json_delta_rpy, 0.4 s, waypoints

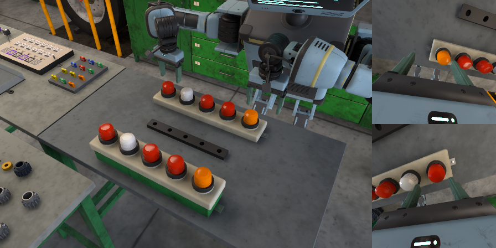R 320 -400 123, 0 0 -100, -17 -99 0, 70. L 383 -6 162, 0 -1 -100, -5 -100 1, 90. Base. Camera 1153 146 816, -62 -36 -70, -47 88 -4

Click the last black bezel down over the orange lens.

{"done": true}
